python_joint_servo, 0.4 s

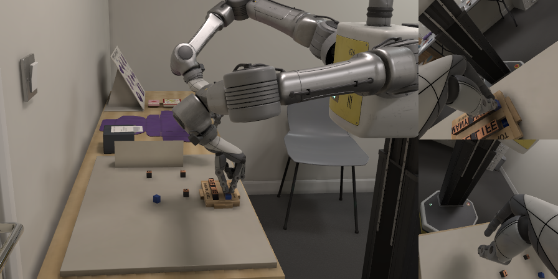R joints 99 72 -125 103 -34 62 59, 464 -252 158, 0 0 -100, -71 71 0, 9, tips 16 33 134, 17 69 136, 7 48 80, -11 44 71. L joints 79 37 -85 109 118 -81 -100, 447 61 64, 0 0 -100, 100 -1 0, 0, tips 17 -43 135, 18 -57 136, 7 -47 80, -10 -44 71. Torso joints 718. Base. Camera 646 1223 577, -11 -95 -31, -99 11 3
right.servo_j([1.727, 1.251, -2.183, 1.800, -0.585, 1.085, 1.032])
right.gripper.move(0.009)
right.move_thumb(0.016, 0.033, 0.134)
right.move_index(0.017, 0.069, 0.136)
right.move_middle(0.007, 0.048, 0.080)
right.move_ring(-0.011, 0.044, 0.071)
left.servo_j([1.376, 0.652, -1.486, 1.895, 2.067, -1.420, -1.749])
left.gripper.move(0.000)
left.move_thumb(0.017, -0.043, 0.135)
left.move_index(0.018, -0.057, 0.136)
left.move_middle(0.007, -0.047, 0.080)
left.move_ring(-0.010, -0.044, 0.071)
torso.move(0.718)
base.move(0.000, 0.000, 0.000)

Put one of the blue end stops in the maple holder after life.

right.servo_j([1.726, 1.250, -2.182, 1.798, -0.584, 1.086, 1.031])
right.move_thumb(0.016, 0.032, 0.134)
right.move_index(0.016, 0.068, 0.136)
left.servo_j([1.359, 0.642, -1.495, 1.881, 2.048, -1.414, -1.757])
left.move_thumb(0.020, -0.056, 0.130)
left.move_index(0.020, -0.045, 0.132)
left.move_middle(0.007, -0.047, 0.076)
left.move_ring(-0.010, -0.044, 0.067)
